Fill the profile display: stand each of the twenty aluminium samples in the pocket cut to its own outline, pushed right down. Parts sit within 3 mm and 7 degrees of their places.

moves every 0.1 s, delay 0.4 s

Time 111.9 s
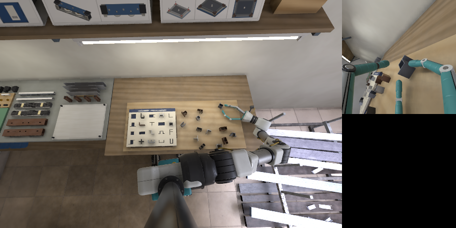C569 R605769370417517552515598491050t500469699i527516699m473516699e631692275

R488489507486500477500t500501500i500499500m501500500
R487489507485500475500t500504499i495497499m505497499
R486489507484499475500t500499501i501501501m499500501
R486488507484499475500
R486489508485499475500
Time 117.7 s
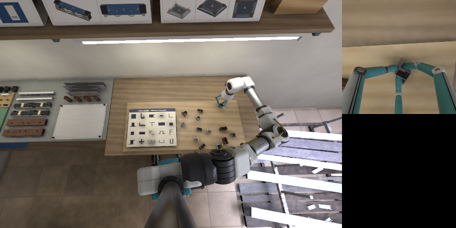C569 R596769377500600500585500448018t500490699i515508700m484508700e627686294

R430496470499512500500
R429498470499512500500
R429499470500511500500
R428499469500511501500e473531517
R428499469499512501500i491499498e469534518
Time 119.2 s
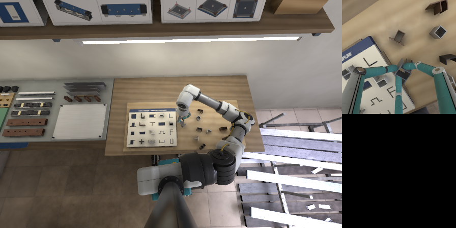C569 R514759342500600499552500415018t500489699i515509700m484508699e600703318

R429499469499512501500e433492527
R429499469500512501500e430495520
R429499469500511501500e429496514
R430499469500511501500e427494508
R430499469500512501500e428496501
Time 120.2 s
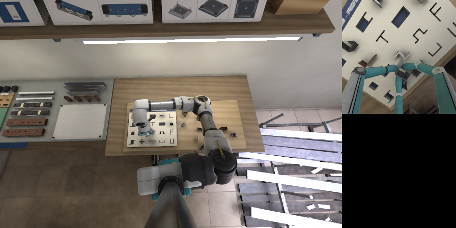C569 R454759316499600499519499402018t500489699i515509700m484508699e542698341

R472520488500505501500
R486519493
R495512497
hold
hold
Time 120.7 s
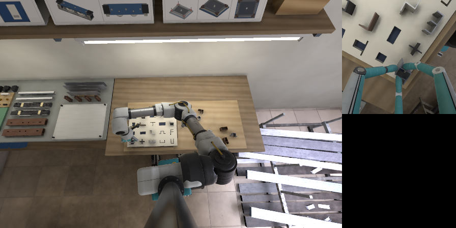C569 R430763306499600499505499400018t500489699i515509700m484508699e516700334

hold
hold
hold
hold
R501500500
hold
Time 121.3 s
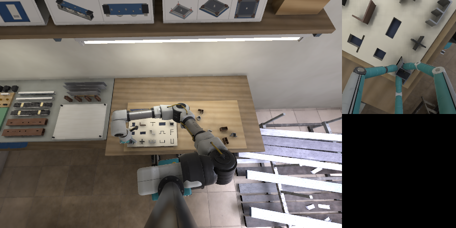C569 R428767305498600499503499400018t500489699i515509700m484508699e513703332

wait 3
R500499499501499500500
R500499500501498500500
hold
R500501499
R500503499
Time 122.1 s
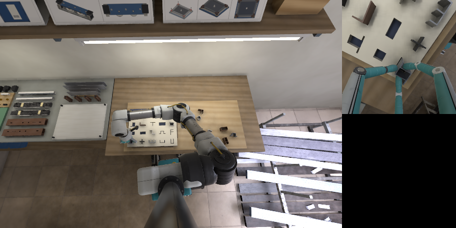C569 R428767305498600499503499400018t500489699i515509700m484508699e514703332

R500504499
R499503499
hold
hold
hold
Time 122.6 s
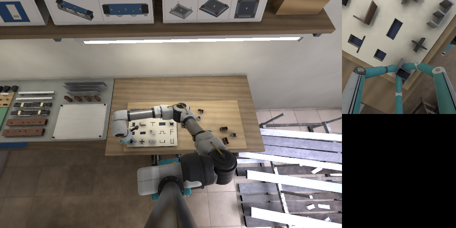C569 R428768305498600500505500400018t500489699i515509700m484508699e514703332

R500503499
R500506499
R500507499
R499505499i493498498m507499498
Rt500501500i498499500m502500500
Rt500499500i501500500m499500500
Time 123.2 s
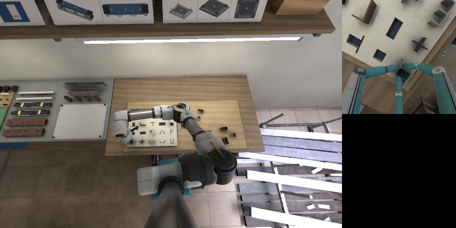C569 R428769305498600500505500400018t500489699i515509700m484508699e514703332

Rt500498500i501501500m499501500
Rt500498500i501502500m499501500
Rt500497500i502502500m498502500
Rt500493500i505503500m496503500
Rt500489500i506503500m494504500
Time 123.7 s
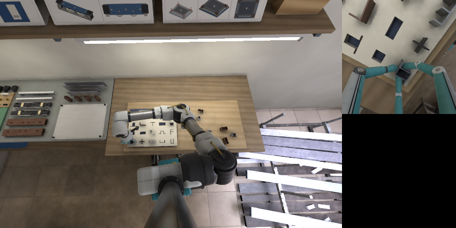C569 R428771305498600500505500400020t500489699i516509700m483508700e514704331

Ri503501500m497502500
Rm500501500
Ri499500500m502499500
R499499500
R498499501
hold
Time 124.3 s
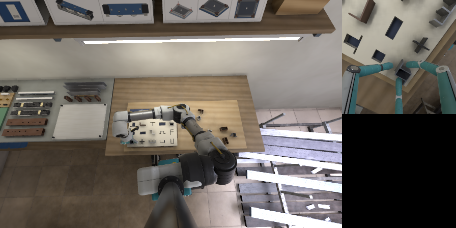C569 R428771305498600500505500400037t500477699i522513700m477513700e514704331

hold
hold
R500492499
R500484499
R499477499
R499475498
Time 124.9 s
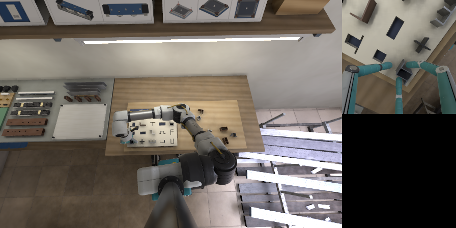C569 R427771305498600500505500400036t500476699i521513700m479512700e514704331

R500478498
R500482498
R500489499
hold
hold
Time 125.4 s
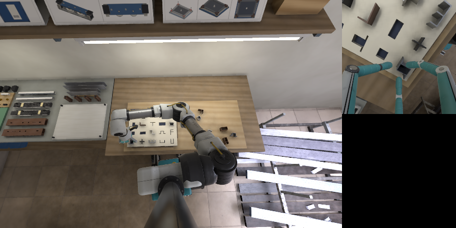C569 R427764305498600500505500400036t500476699i521513700m479512700e513701332

hold
B499501500
B495505500
B488514500
B478524500
B470533500
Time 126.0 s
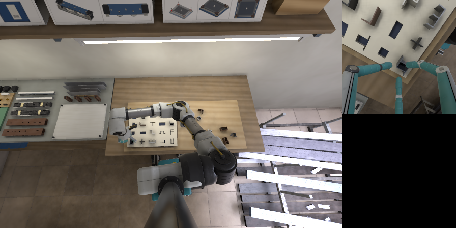C569 R428760305498600500505500400036t500476699i521513700m479512700e513699333

B463539500
R496500498500500499500 B459544500
B456546500
B456545500
R501499500 B459542500
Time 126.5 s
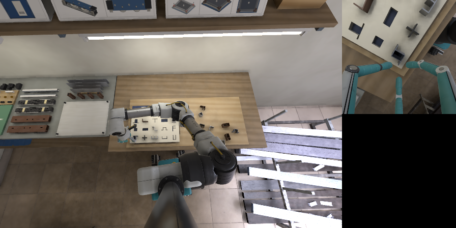C569 R424760304498600499505499400036t500476699i521513700m479512700e507699332

B463538500
B469533500
B476525501
B485515501
hold
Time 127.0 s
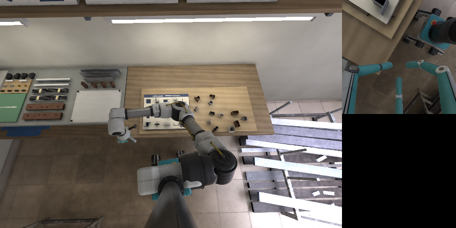C569 R427760306499600499505500400036t500476699i521513700m479512700e512699334

hold
hold
hold
hold
hold
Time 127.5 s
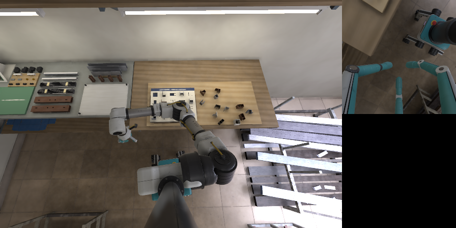C569 R430760306499600500505500400036t500476699i521513700m479512700e517699335

hold
hold
hold
R501499499t500499501m499501500
R506500503
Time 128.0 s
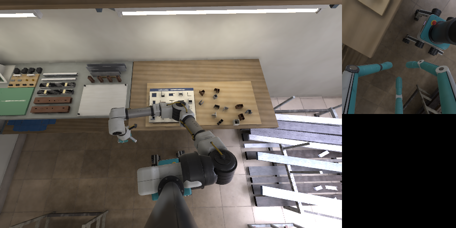C569 R427760305499600499505499400036t500476699i521513700m479512700e512699333

R514500507500499500500
R529500516
R543500524500498500500
R556500532500498500500
R563500536500497499500
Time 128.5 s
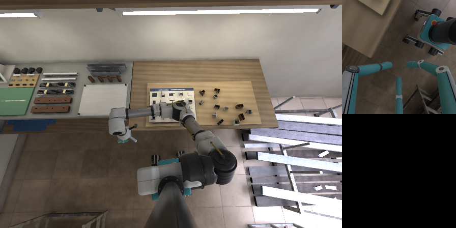C569 R428760306499600499505499400037t500475700i521513700m479512700e513699334

R566499537500497499500
R566499537500497499500
R566499537500497499500
R566499537500497499500
R565499537500497499500
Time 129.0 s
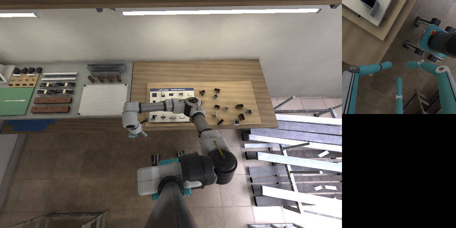C569 R446761316498600499508499400038t500475700i521513700m478513700e533699340

R565499537500497499500
R565499537501497499500
R565499536501497499500
R565499536500497499500
R565499537500497499500
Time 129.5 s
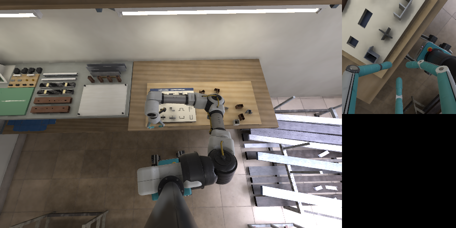C569 R475761333499600499512499401038t500475700i521513700m478513700e564694342

R565498537500497500500
R565498537500497500500
R565498537500497500500
R565499537501497499500
R565499537501497499500
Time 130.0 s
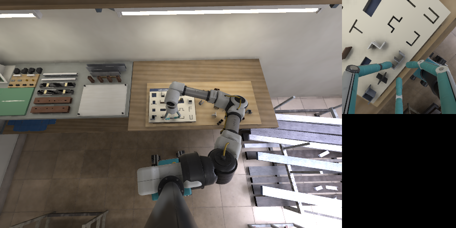C569 R503761350499600499517500401038t500475700i521513700m478513700e590687335

R565499537501497499500
R565499537
R562499535500498500500
R553504530501498500500
R542510523501498499500
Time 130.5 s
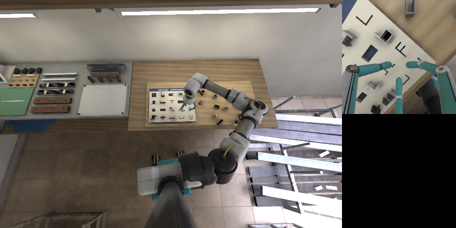C569 R531760366500600500521500402038t500475700i521513700m478513700e609680324

R526515514501498499500
R512516507
R503511501
hold
R499500499
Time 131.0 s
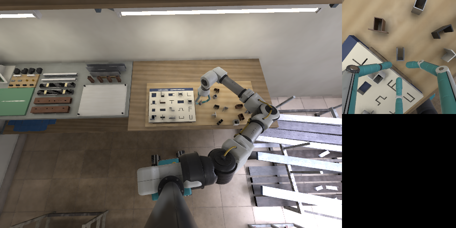C569 R555762381500600500525500403038t500475700i521513700m478513700e616676317

hold
hold
hold
hold
R498498498
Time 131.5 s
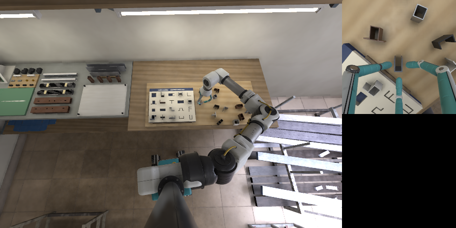C569 R559767383500600500526500403038t500475700i521513700m478513700e616677317

hold
R498498498
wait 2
R499502499500501500500
R499506500
R499511500
R499514499
R499513499
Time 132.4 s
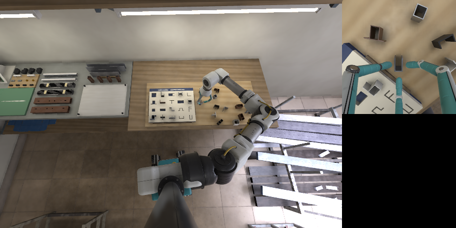C569 R559766383500600500526500403038t500475700i521513700m478513700e616677317

R499509499
R499504499
hold
hold
Rt500504500i497498500m503498500
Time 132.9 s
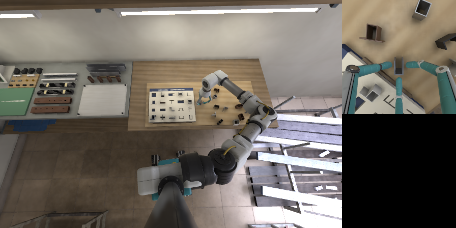C569 R558772383500600500525500403038t500475700i521513700m478513700e615679317

Rt500506500i495497500m505497500
Rt500506500i495497500
Rt500506500i495497500m505497500
Rt500504499i497498499m503498499
Rt500506498i493496498m506497498
Ri493495497
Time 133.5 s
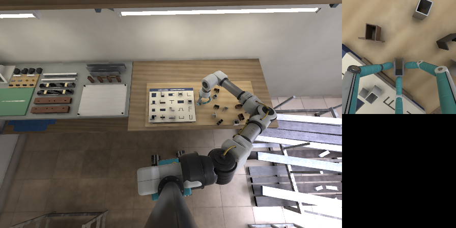C569 R558773383500600500525500403031t500479700i519511700m481511700e615680317

Rt500506498i492494497m506496498
hold
Ri493494498
hold
hold
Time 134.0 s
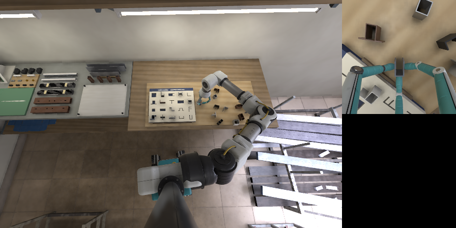C569 R558773383500600500525500403023t500483700i515510700m485509699e615680317

R499490498500499500500
R497480495500497500500
R491466487500491500500
R483460475500483500500m506498498e510483495
R473466460500472499500e510485494
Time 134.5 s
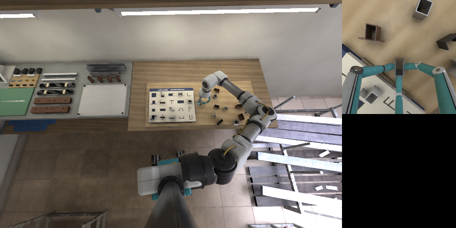C569 R558773383500600500525500403022t500483699i515510700m485509699e615680317

R466478448500464499500e508490494
R461490441500459499500
R461497441500458500500
R466507448500463500500
R473516459500470500500
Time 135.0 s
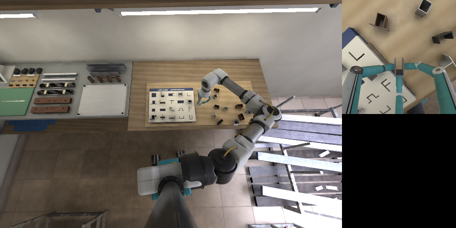C569 R554761376500600501542501409022t500483699i516510700m486509699e618674316

R483520474500481500500
R491519486
R496512494499497500500
hold
hold
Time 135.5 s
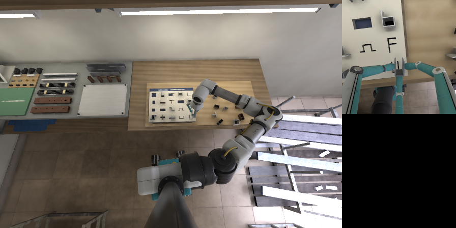C569 R539761354501600502584501446022t500483699i516510700m486509699e618675316

hold
hold
R500500500501501500500t500505499i493494497m504497499
R499500500501503500500
R499501500
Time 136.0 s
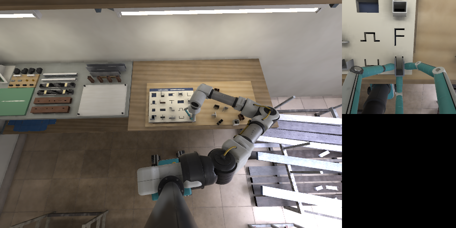C569 R537766350501600501588500453022t500483699i516510700m486509699e617678316

R499501500
R499503499
R499504499
hold
hold
hold
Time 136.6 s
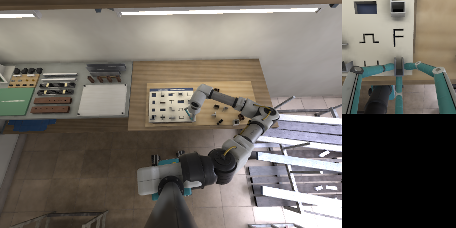C569 R537767351500600502587500451022t500483700i515509700m485509699e617678316

hold
R499503499
R499506499
R499507498
R499504498t500504499i495495498m504499499
Rt500501500i498498500m501500500
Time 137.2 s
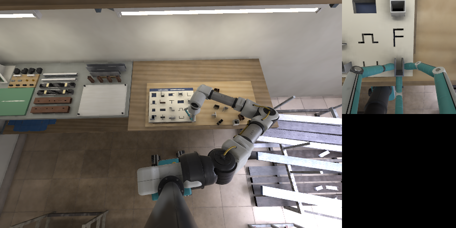C569 R537768351500600502587500451022t500483700i515509700m485509699e617679316

Rt500499500i501500500m499500500
Rt500499500i501501500m498501500
Rt500498500i502501500m498501500
Rt500498500i502501500m497501500
Rt500494500i504502500m495503500
R499499499
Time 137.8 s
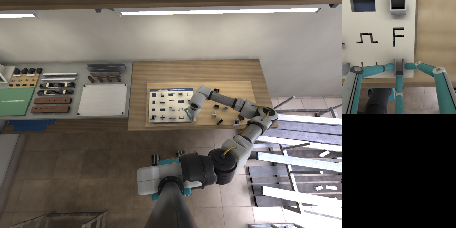C569 R537770351500600502587500451024t500482700i516510700m485509699e617680316

hold
hold
hold
hold
R499490499
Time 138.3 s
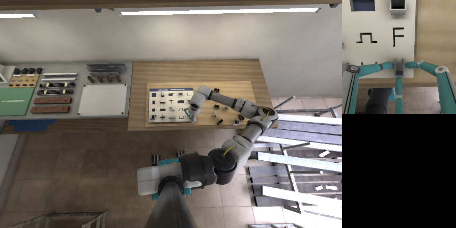C569 R537771350500600502587500451037t500475700i521513700m479512699e617680316

R500482499
R503476500500501500500
R509478500500503500500t500504499i497498499m502499500
R525485503500508500500t500506499i495496499m504498500
R542492504499513500500i495497500m504498500
R561497507499519500500t500504500i496498500m504498500
R573498508499522500500t500503500m504498500
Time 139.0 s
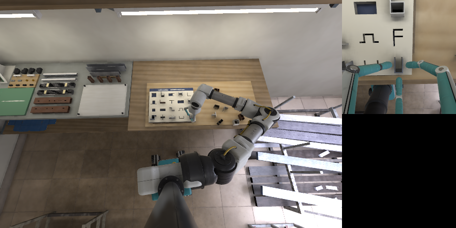C569 R538765351500600502587501451037t500475700i521513700m479512699e618678315

R579498509500524500500t500503499i495497498m505497498
R578499509500524500500t500501500i499499500m501499500
R567502508500521500500t500502499i497498499m502498499
R552506506500516500500t500503499i496498499m504497499
R532508504500510500500t500499500i499500500m500500501
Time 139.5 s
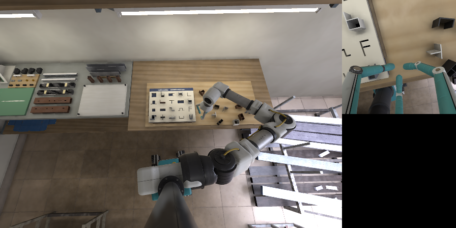C569 R560763354500600501573500432022t500483699i515509699m485509699e628671303

R516509502500505500500t500502500i497498499m503499499
Rt500498502i504502502m497502502
hold
Rt500498501i504502501
Rm499500500
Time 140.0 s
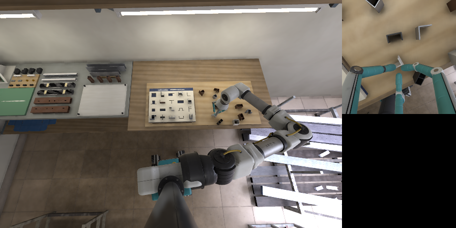C569 R584765357500600500553500415015t500485698i510506698m488507699e635664290

hold
R499500499
R499503499
R499507498
R499512498
R499515498
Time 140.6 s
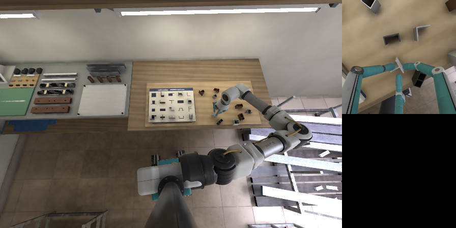C569 R585766357500600500552500415020t500483700i514508699m486508700e635664290

R499514499
R499510499
R499505499
hold
hold
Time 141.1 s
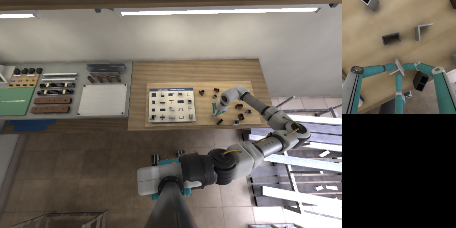C569 R585771357500600500552500415020t500483700i514508699m486508700e634666291

Rt500503500i498499500m503499500
Rt500505500i496498500m505498500
Rt500505500m505497500
Rt500505500i496498500m505497500
Rt500505500i496498500m505497500
Rt500505500i496498500m505497500
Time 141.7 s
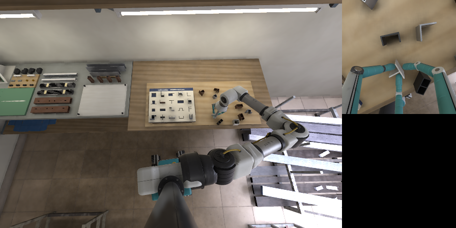C569 R585773357500600500552500415019t500484700i514508699m487508700e634667291

Rt500506500i500499500m501500500
Rt500504498i495497498m505497497
Rt500504497i493496497m507495496
hold
Rt500503499i494497498m505497498
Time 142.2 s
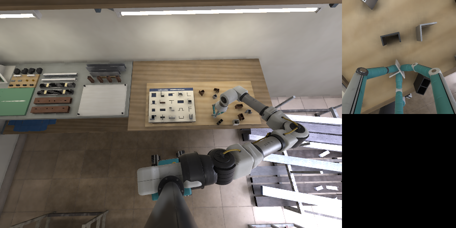C569 R585773357500600500552500415005t500492700i509505700m493504700e634667291

Ri495498498
hold
Rt500504499
R499497499
R498489499
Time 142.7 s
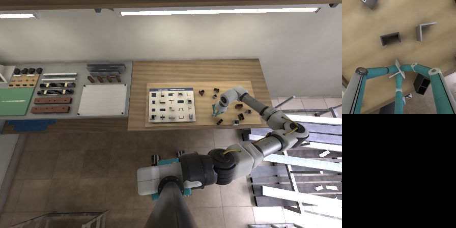C569 R585773357500600500552500415003t500493699i508505699m494503699e634667291

R495480500500498500500
R485468504500493500500e500493503
R473461508500486499500e496495512
R455467515500477499500e488504527
R442478519500470499500e480513539
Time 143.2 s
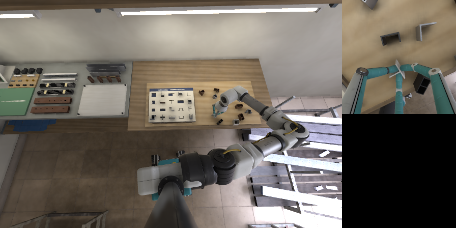C569 R585773357500600500552500415003t500493699i508505699m494504699e634666291

R433490522500466499500e472519548
R430495524501464499500
R429498524501463500500
R429498524501463500500
R429499523501463500500
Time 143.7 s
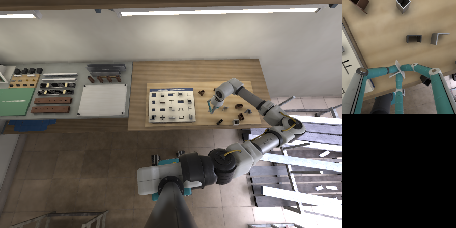C569 R572760362500600500571500430003t500493699i508505699m494504699e630667299

R429499523501463500500
R429499523501463500500
R429498524502463500500
R430498524502464500500
R433500522502465501500i494498498
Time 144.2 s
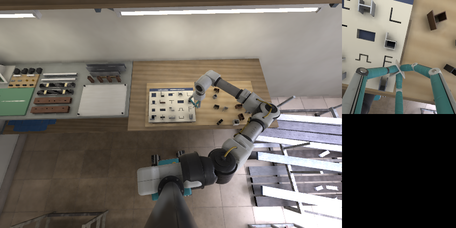C569 R542759372500600501597500477003t500493699i508505699m494504699e613675321

R442508518501470501500
R455515514501476501500
R472520509501485500500
R486518504501492500500
R495512501
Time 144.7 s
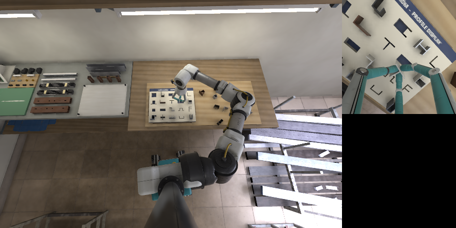C569 R512759383500600502595500532003t500493699i508505699m494504699e590678338

R498505499
hold
hold
hold
R499500499
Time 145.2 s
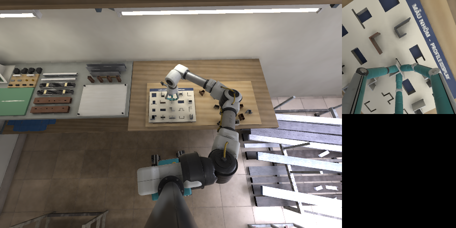C569 R500767387499600503585500553003t500493699i508505699m494504699e578682342

R499501498
R499503498500499500500
R499504498
R499503499
hold
hold
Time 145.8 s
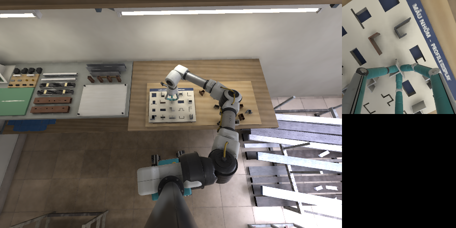C569 R500767387498600503585500553003t500493699i508505699m494504699e578682342

hold
R499503499
R499506499
R499507499
R499504499t500502499i495498498m504498498
Rt500501500i498499500m501499500
